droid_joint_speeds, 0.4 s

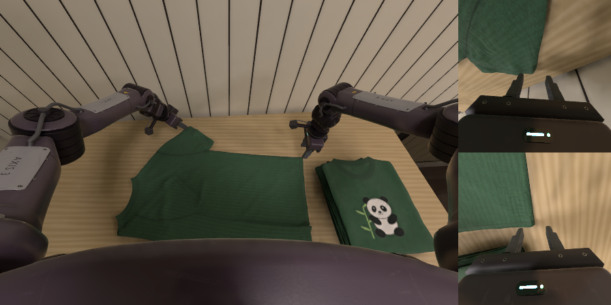R joints 79 39 -111 64 -61 4 -145, 552 -314 63, 0 0 -100, 99 -12 0, 47. L joints 72 24 -106 39 -36 16 73, 697 219 61, 35 -30 -89, 66 76 0, 46. Torso joints 838. Base. Head 0 58. Camera 127 -1 735, 53 0 -85, 0 -100 0

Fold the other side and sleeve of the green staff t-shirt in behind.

[-0.03, -0.03, -0.01, -0.05, 0.03, 0.01, -0.01, 0.58, -0.02, -0.09, -0.03, -0.14, -0.01, 0.05, -0.01, 0.58, 0.000, 0.000, 0.000, 0.000, 0.00, 0.00]
